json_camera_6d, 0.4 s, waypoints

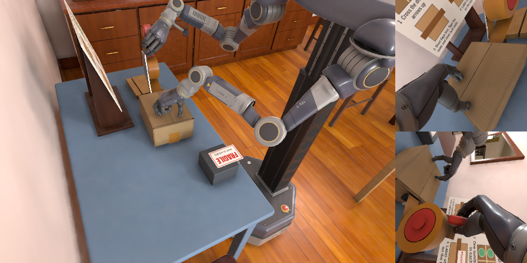R -214 -337 1072, -72 64 27, 21 58 -79, 14, tips 12 22 127, 22 54 124, 5 49 120, -10 36 110, -22 39 100. L -115 -76 1030, -8 69 72, 99 14 -3, 63, tips 14 -6 124, 23 -83 126, 6 -85 125, -10 -41 64, -21 -40 57. Base. Camera 825, 7 -69 -72
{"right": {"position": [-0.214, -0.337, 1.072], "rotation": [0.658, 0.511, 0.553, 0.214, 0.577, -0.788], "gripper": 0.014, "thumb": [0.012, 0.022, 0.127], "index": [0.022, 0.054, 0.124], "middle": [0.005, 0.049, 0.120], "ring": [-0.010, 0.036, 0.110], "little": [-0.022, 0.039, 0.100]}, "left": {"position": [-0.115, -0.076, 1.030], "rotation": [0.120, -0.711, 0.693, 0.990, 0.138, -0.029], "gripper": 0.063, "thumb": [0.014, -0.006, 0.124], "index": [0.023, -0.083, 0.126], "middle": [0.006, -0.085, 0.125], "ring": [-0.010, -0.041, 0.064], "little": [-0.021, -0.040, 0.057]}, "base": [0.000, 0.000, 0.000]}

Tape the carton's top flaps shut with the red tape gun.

{"right": {"position": [-0.208, -0.348, 1.044], "rotation": [0.653, 0.509, 0.561, 0.214, 0.587, -0.781], "gripper": 0.001, "thumb": [0.012, 0.049, 0.122], "index": [0.020, 0.042, 0.119], "middle": [0.005, 0.044, 0.116], "ring": [-0.008, 0.029, 0.104], "little": [-0.018, 0.034, 0.097]}, "left": {"position": [-0.114, -0.070, 1.035], "rotation": [0.102, -0.715, 0.691, 0.993, 0.118, -0.025], "gripper": 0.067, "thumb": [0.015, -0.005, 0.124], "index": [0.023, -0.087, 0.126], "middle": [0.006, -0.087, 0.125], "ring": [-0.010, -0.041, 0.065], "little": [-0.021, -0.039, 0.058]}, "base": [0.000, 0.000, 0.000]}
